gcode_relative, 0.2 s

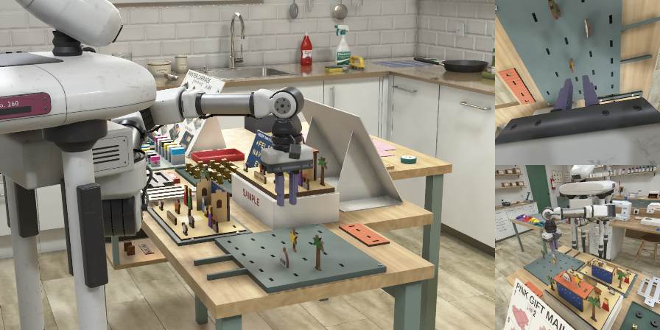R 670 -2 986, 0 0 -100, -97 25 0, 20. Base. Camera -355 -1253 1483, 57 78 -25, 81 -59 -1

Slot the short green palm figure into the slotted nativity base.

G91 G1 X-5.9 Y-46.7 Z-3.8
